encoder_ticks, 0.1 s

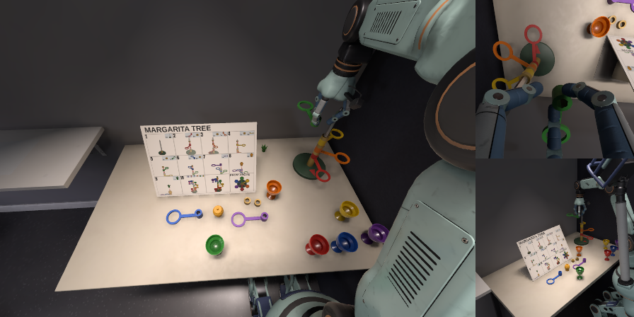R joints 12 12 79 3 78 -77, 479 -94 315, 0 0 -100, 43 90 0, 29, tips 0 -27 147, 18 10 147, -19 10 147. Torso joints 162. Base. Camera 56 205 665, 62 -4 -79, -6 -100 0
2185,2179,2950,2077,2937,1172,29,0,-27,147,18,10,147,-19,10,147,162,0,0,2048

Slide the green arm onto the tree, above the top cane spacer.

2235,2219,2815,2085,3039,1132,14,0,-27,147,4,9,142,-5,8,141,162,0,0,2048
